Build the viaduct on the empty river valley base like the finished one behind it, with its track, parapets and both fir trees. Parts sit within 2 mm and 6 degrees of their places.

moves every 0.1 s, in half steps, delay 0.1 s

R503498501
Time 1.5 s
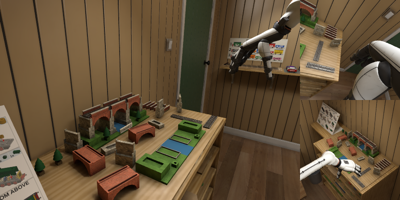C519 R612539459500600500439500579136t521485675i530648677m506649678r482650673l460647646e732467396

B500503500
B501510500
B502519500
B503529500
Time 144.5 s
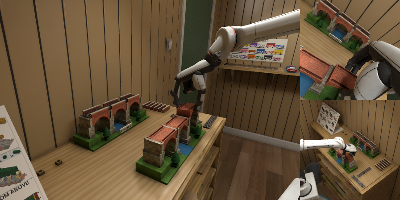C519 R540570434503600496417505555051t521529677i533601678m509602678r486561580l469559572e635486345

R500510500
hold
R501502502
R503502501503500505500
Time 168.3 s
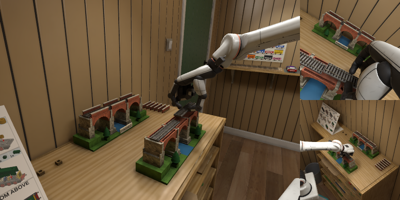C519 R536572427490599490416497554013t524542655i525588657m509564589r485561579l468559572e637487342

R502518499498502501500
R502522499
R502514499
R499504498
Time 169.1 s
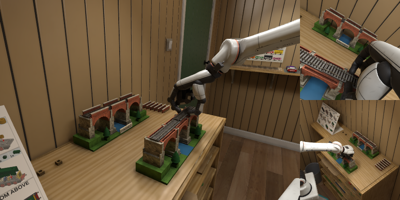C519 R535576426490599489416497555013t524542655i525588657m509564589r485561579l468559572e636486343

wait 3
Rt500503499i500497499
Rt500500501i500499500
Rt500499500i500501500
Rt500498500i500502500
R500500500t500497500i500503500
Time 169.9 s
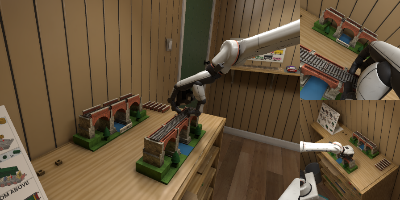C519 R536577426489599489416497555013t524542655i525588657m509564589r485561579l468559572e636486343

Rt499495500i499507500m500499504r500499502l500499502
Rt500497500m500499508r500500505l502496504
Rm500499508r500499507l501499506
Ri500501499m500500509r501495507l502497506
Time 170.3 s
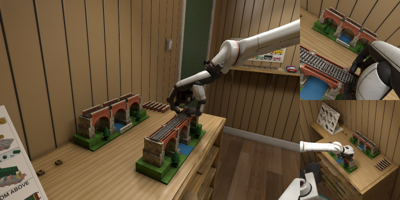C519 R535577426490599489416497555020t524538655i524594657m509563593r485560582l468558574e636486343

Rt500500499m500499507r501496506l501499508
R502494499m500499507r500498505
R502484499t500501500r500501505
R502476499r500500503l500500502
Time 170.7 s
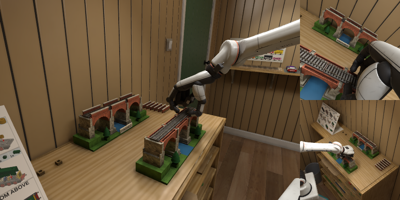C519 R535577426490599489416497555020t524537654i524595656m509562603r486556590l470555583e636486343

R503476501r500500502
R501482502
R500490500
hold
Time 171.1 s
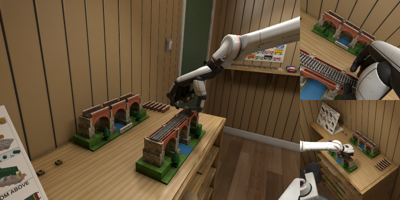C519 R535572426489599489416497555019t524538655i524595656m509562605r486557593l470555585e637487342

R502500499
hold
R501492502t500505500i500495500
R501480506501500502500t500511500i501489501
R499478526504500502500t500511500i501489501
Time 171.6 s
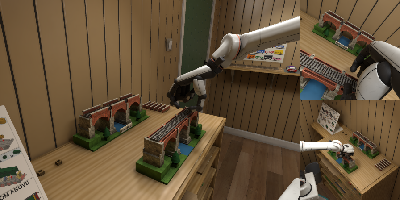C519 R535571426489599489416497555018t524539655i524595656m509562605r486557593l470555585e637487342

R495486559505500501500t500508500i500495500
R491500588507500500500t500505500i501495500
R490516610508502502500t500495499i500497498l501500499
R488526618509502504500t500496500i500497500l501500500
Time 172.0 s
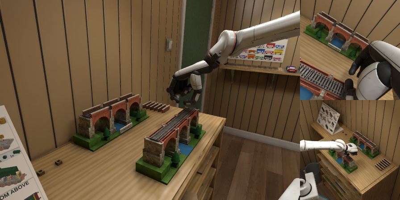C519 R534569438489599493416494554002t524550655i525585657m509562605r486557593l470555585e632486348

R489528620509500504500t500501500
R490526622509500504500t500503500i500498500
R490526619509502504500i500499500
R489526617512502505500t500501499i500498499
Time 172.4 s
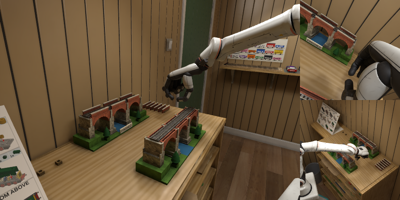C519 R531575465487599498416490554002t524549655i525582657m509562605r486557593l470555585e621489367

R488526618512502505500t501503498i501496498m500500498r500500498l500501498
R488530618512502505500t501500500i500499500m499500501r500500501l500501500
R488536615512502505500t500502500i500498499m500500499r500500499l500500499
R492548597510502506500t499500501i499502501m500500502r500500501l500500501
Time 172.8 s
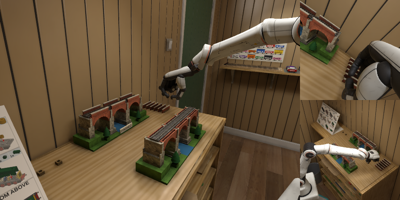C519 R528581492485599504417486554000t525551653i526579656m509562604r486557592l470556583e613497386

R495562563510502506500m500500501
R497562532509502504500
R499546510
R500524500505502501500
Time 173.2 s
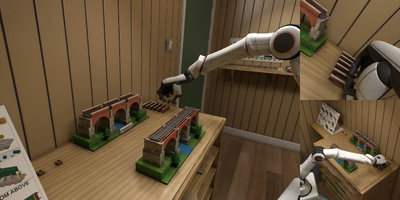C519 R527594507483598509418481553000t524552654i526581657m509562605r486557593l470556584e609506399

R501508497
hold
hold
hold
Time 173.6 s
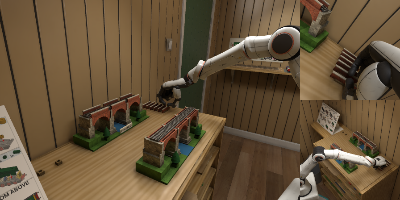C519 R527597508483598511418480554000t524552654i526581657m509562605r486557593l470556584e609506399

hold
R500496496
hold
Ri501500500m499500500
hold
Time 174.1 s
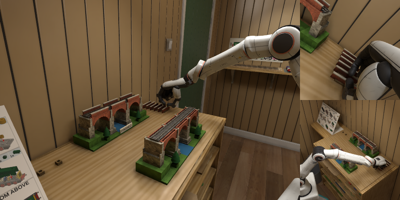C519 R526597507483598511418480554000t524552654i526581657m509562605r486557593l470556584e609506399

hold
R502506499
R503514501i499500500m501500500
R503516501
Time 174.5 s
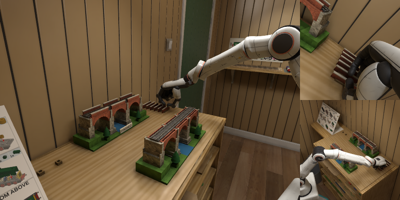C519 R526598507483598511418480554000t524551654i527581657m508562605r486557593l470556584e609506399

R502512499
hold
hold
hold
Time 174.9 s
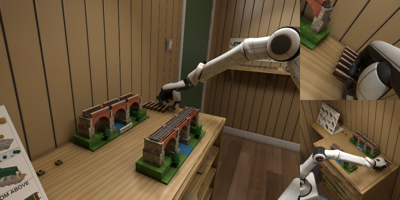C519 R527601508483598511418480554000t524551654i526581657m509562605r486557593l470556584e608506400

Rt500505500i500495500
hold
Ri500495500
Rt500499500i500499499
Rt501501499i501497498m499500499
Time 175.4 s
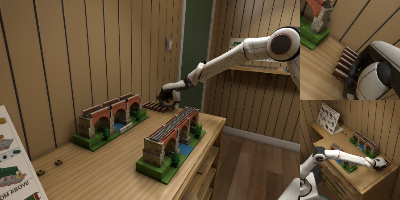C519 R527601508483598511418480554000t524555655i526578658m509562605r486557593l470556584e608506400

Rt501502498i501496497m500500496r500501497l501500497
R502492499t501503498m500500495r500500496
R502480499i500497499m500500495r500500496l501500496
R500462496t500504499m500500496r500500496l500501497
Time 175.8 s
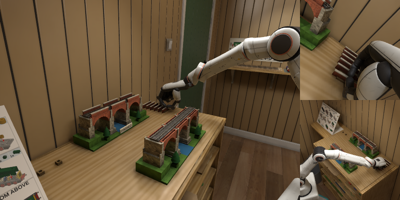C519 R527600508483598511418480554000t525555654i527577656m509562601r486557590l470556582e608506400

R499446487m500500496r500501496l500501497
R495444459499500498500t501505498i501496498m500500496r500501496l500501497
R487458422500500496500t501506497i501495497m500500496r499501496l500501497
R482468393t501507497i501494497m500500496r499501496l500501497
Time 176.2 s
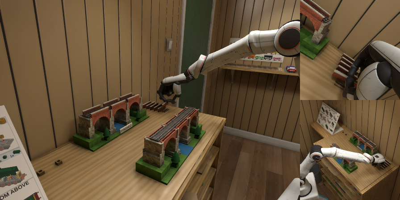C519 R526589502483598511418480554000t524555654i526577657m509562596r486558586l470557578e610502395

R479470380500500496500i501493497m500501496l500501497
R480470378500500496500m500501497r500501497l500501497
R480472378500498496500m500501497r500502497
R480472378500498496500
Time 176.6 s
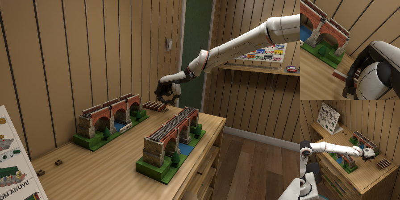C519 R521583476486598512418481554000t524555655i526576657m509563591r486559582l469559574e614492376

R481472379499500494500
R480472378
R480470378499498494500t501508496m500501499r500501499l501501499
R480470378
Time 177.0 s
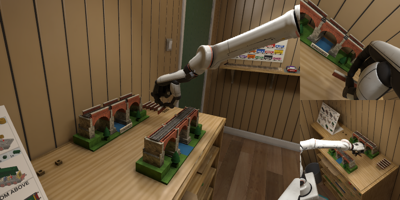C519 R516577449489598513417483554000t524555655i526576657m509563590r486560580l469559573e622487359

R480470378498500497500
R480472378497500495500
R479472380499498494500
R480470378
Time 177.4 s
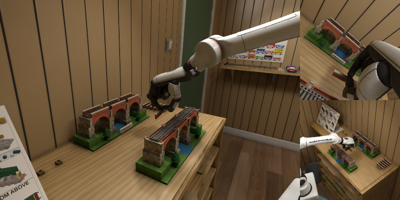C519 R512571423492599514417486554000t524555655i526576657m509564589r486561580l469560572e632486349

R480470378500500496500
R479474385499500494500
R481480400
R488494428
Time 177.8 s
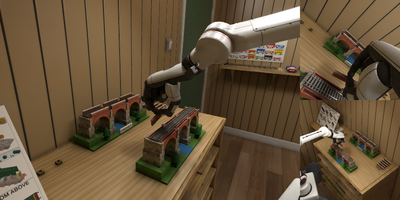C519 R507565398495599515417487554000t524555655i526576657m509564589r486561580l469560572e639487346

R496514465
R499522491
hold
R503500501499500498500
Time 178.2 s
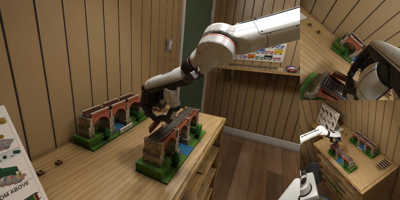C519 R506568391495599514416488554000t524555655i526576657m509564589r486561580l469560572e639487347

R503498501
hold
R503502501497500502500
R504504502493500504500
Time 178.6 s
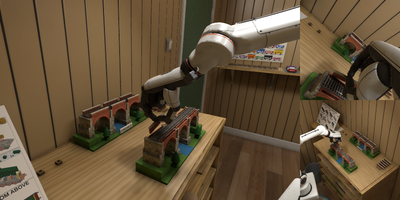C519 R506568390496599514416489554000t524555655i526576657m509564589r486561580l469560572e639486347

R504506502490500506500
R504506502488500507500
R504508502492500507500
R504508502
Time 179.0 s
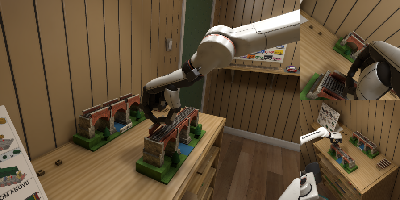C519 R506569391492599506417490554000t524555655i526576657m509564589r486561580l469560572e640487346

R501508502
R501506502
R503506501
R502504499
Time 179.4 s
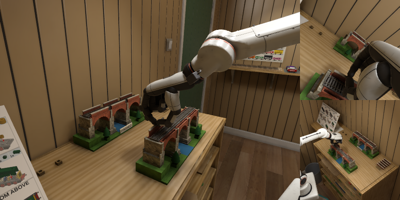C519 R506571391491599506417489554000t524555655i526576657m509564589r486561580l469560572e640487346

R502504499
R501504497
R501504497498500501500
R501504502497500502500
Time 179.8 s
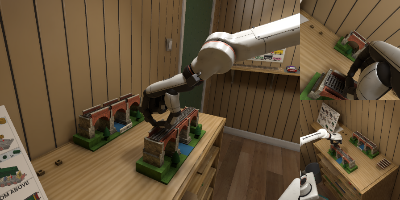C519 R506572390491599506417489554000t524555655i526576657m509564589r486561580l469560572e639487346

R504504502495500503500
R504504502491500505500
R503504505491500508500
R503504505492500507500
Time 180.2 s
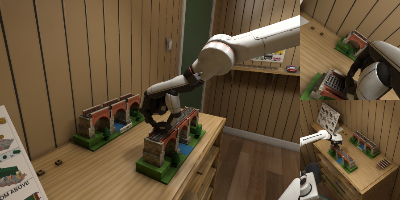C519 R506573391488599501417489555000t524555655i526576657m509564589r486561580l469560572e640487346

R504502502495502503500
hold
hold
hold
hold
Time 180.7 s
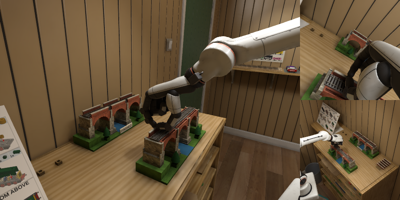C519 R506574391486599498418489556000t524555655i526576657m509564589r486561580l469560572e640487346

R503500501
hold
R504500502
hold
hold
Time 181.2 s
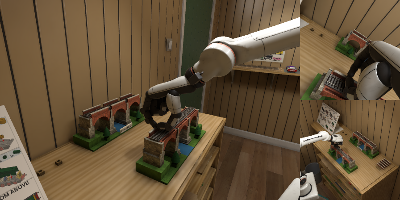C519 R506574391486599498418489556000t524555655i526576657m509564589r486561580l469560572e640487346

hold
Rt501504498i501497499
Rt499500500i500499500
Rt500499500i500501500
Rt500498500i500502500
Rt500497500i499503500
Rt500496500i499504500
Rt500498500i499504500m500499504r500499502l500499502
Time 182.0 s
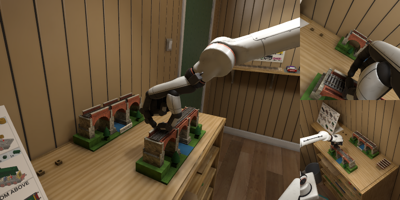C519 R507574391486599498418489556000t524553655i526579657m509564589r486561580l469560572e640487346

Rm500498509r500496505l501497507
R500492500i500501500m500497511r500497508l500498505
R500480500m500499508r500499505l501498507
R504470514m499502505r500500503l501498506
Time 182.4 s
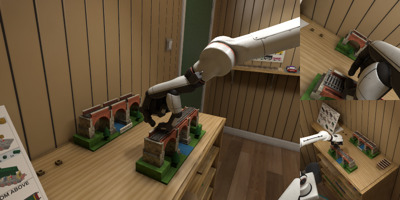C519 R506573391486599498418489556000t524551655i526582657m509561599r486557586l469557578e640487346

R508466542501498502500m499500503r500500503l501498504
R511480575503498501500m500500503l500500503
R514502600503500501500m500500503r500500503l500500502
R515518618503502501500m500500503r500500503
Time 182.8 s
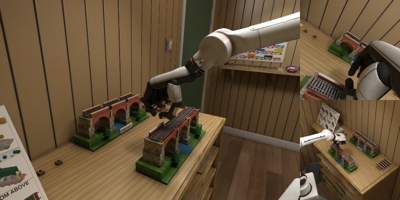C519 R508568402486599499417488555000t524551655i526582657m509561603r486557589l469556583e639487345

R517522622505502501500r500500503
R517524622m500500501r500500503
R518524619505500501500
R518522619505500501500
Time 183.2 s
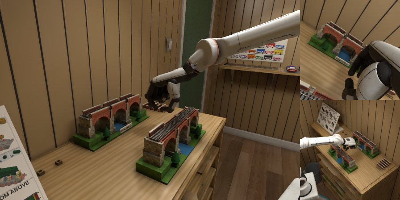C519 R511573429485599501417487555000t524551655i526582657m509561605r486557593l469555585e629486351

R518522619505502501500
R517524622505502501500
R516524620506502503500
R517522617
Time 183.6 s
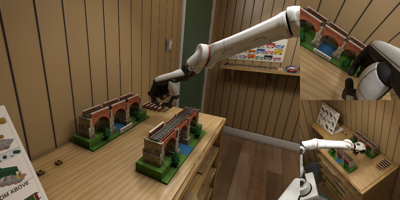C519 R514579456485599503417485554000t524551655i526582657m509561605r486557594l469555585e619488363

R518522619505500501500
R516522620507500500500
R515524618
R515524618506502503500
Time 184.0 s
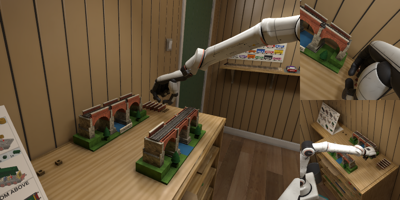C519 R518584482484599506417483554000t524551655i526582657m509561605r486557594l469555585e612494379

R515524618506502503500
R515528605506502503500
R511540579
R507544552505502501500
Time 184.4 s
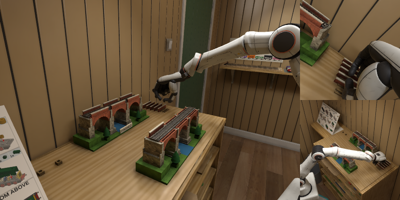C519 R521590507483598509418481554000t524551655i526582657m509561605r486557594l469555585e607505397

R500536521
R500520500
R500508496503500501500
hold
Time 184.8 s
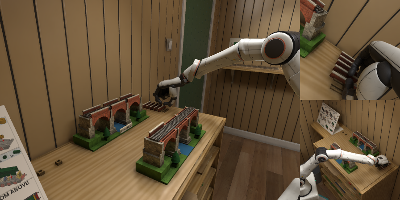C519 R522597511483598510418480554000t524551655i526582657m509561605r486557594l469555585e606510403

hold
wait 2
R501498497
R500496496
hold
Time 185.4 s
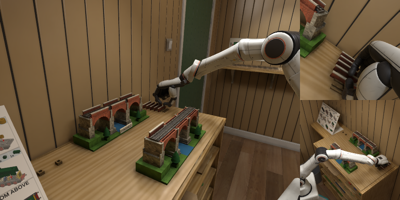C519 R521597511483598511418480554000t524551655i526582657m509561605r486557594l469555585e606509402

hold
hold
R502508499
R502514499
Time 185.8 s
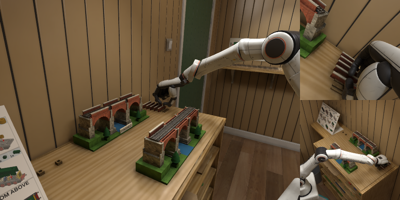C519 R521597511483598511418479554000t524551655i526582657m509561605r486557594l469555585e606509402

R502516499
R500510500
R502506499
hold
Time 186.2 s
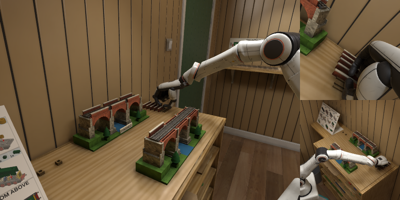C519 R521601511483598511418480554000t524551655i526582657m509561605r486557594l469555585e605510403

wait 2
Rt500505500i500494500
hold
Rt500505500i501494500
Rt500499500i500499499
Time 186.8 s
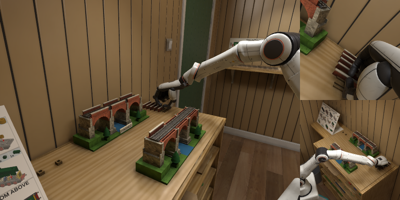C519 R521601511483598511418480554000t524555655i526579658m509561605r486557594l469555585e605510403

Rt501502498i501496497m500500499r500500499l501500499
Rt501505497i501494496m500500496r500500496l501501496
Rt501506497i501494497m500500495
Rt500503498i500498499m500500495r500500496l501501496
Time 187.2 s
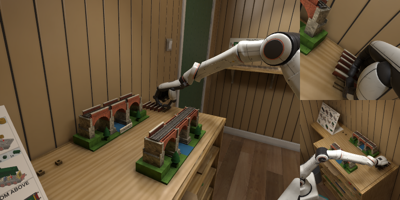C519 R521601511483598511418480554000t525555654i526577656m509561604r486557592l470556583e605510403

R502492499m500500495r499500496l500500497
R502482499r499501496l500501497
R501464497t500503499i500497499m500501498
R500446493
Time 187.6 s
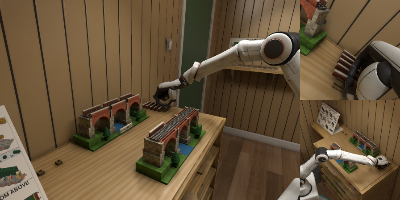C519 R521599511483598511418480554000t524555654i526577656m509562597r486557587l470557579e606510403

R500444468501500497500t501504499m500501499r500501499
R500454428t501505498i501496498m500500498r500502498l500500498
R499464399501500495500i501495498m500500497r500501497
R500466389t501506497i501494497m500500496r500501497l500501497
